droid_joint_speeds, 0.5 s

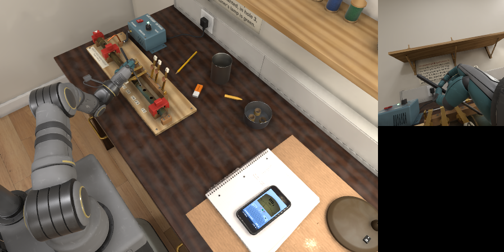R joints -70 79 -10 72 57 -77 37, 461 478 111, 70 69 -18, 64 -51 57, 0, tips 15 30 91, 16 44 92, 6 37 53. Torso joints 550. Base. Camera 157 -303 884, 33 45 -83, 80 -60 0

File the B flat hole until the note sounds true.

[0.00, 0.00, 0.00, 0.00, 0.00, 0.00, 0.00, 1.00, 0.000, 0.000, 0.000, 0.000, 0.000, 0.000, 0.000, 0.000, 0.000, 0.000, 0.000, 0.000, 0.000]
